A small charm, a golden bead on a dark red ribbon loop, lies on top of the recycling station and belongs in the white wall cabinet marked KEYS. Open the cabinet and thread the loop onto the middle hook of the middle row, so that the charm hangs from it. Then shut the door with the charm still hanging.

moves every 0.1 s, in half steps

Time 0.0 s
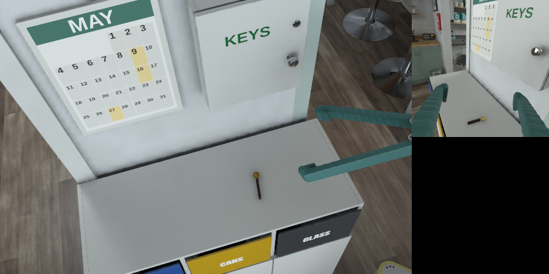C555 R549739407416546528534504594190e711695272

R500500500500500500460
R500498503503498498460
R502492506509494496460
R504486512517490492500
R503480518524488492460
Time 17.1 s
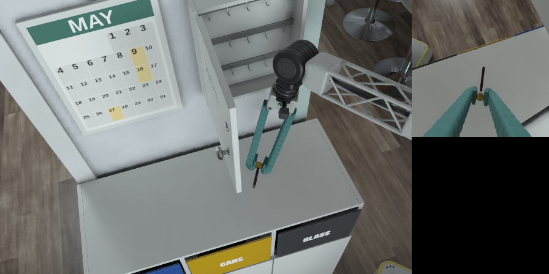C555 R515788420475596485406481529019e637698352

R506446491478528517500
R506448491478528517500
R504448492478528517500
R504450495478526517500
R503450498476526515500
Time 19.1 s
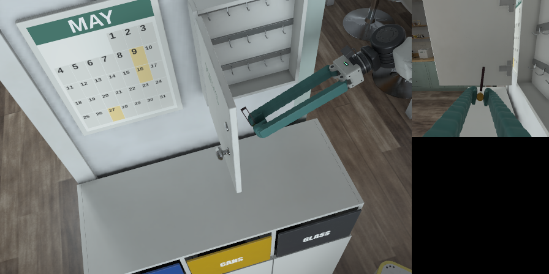C555 R513738424411532467472519594019e666691345

R491452514469518516500
R494450515469516516500
R495450514468516517500
R495448514466516515500
R495448516466514515500
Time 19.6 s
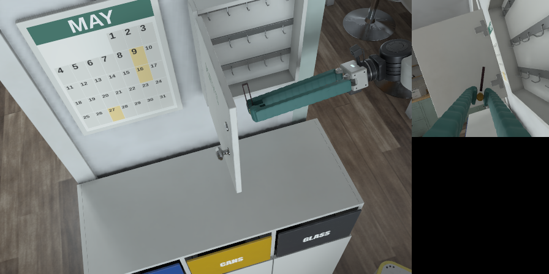C555 R512724428404510475481543588019e668690341

R496450518468514514500
R499448518468514517500
R502448516468512517500
R503450520466512515500
R503450523466510515500
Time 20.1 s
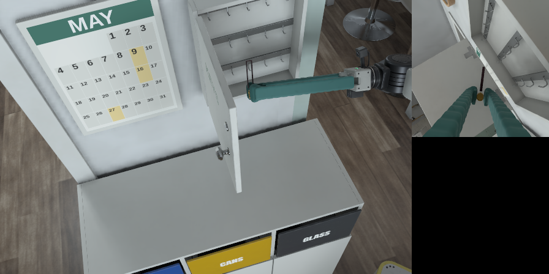C555 R512711433402490486483566573019e671689337

R505452524465510517500
R506454528466510515500
R507460532469508516500
R502472536478506511500
R497486532486504508500
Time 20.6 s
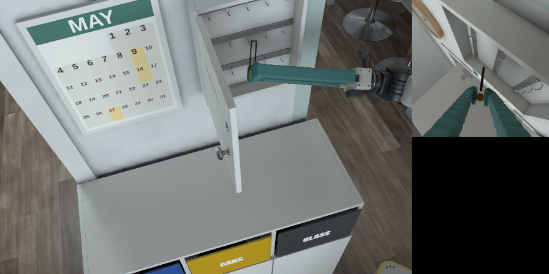C555 R513701441403476496478580556019e671689335

R497496520
R500500507497502502500
hold
R499500498
hold
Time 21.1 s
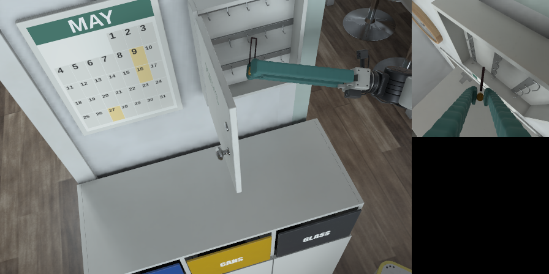C555 R513701443403474498477581554019e671689336

hold
R497508510
R493516518
R493520520
R493518518
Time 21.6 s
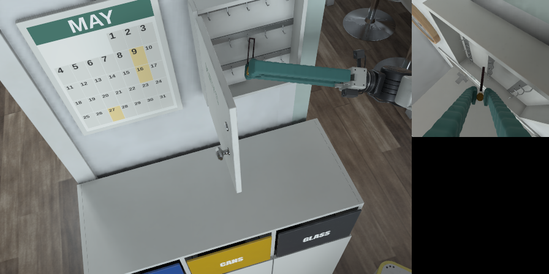C555 R511704446403474498477581554019e669690340

R495514516
R496514515
R497516512
R496514508
R498508504
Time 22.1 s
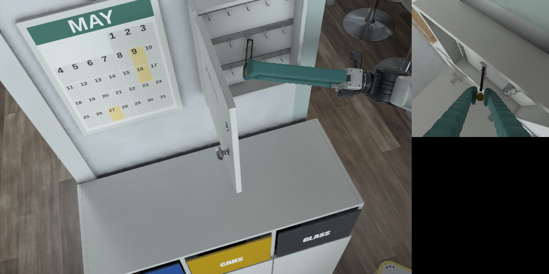C555 R510708450403474498477581554019e667691344

hold
R500500500
hold
R500500500500500500522
hold
hold
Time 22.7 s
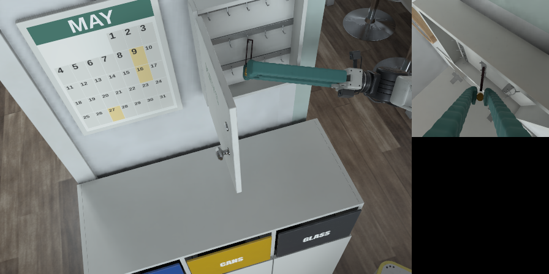C555 R510708450403474498477581555019e667691344

hold
hold
hold
hold
hold
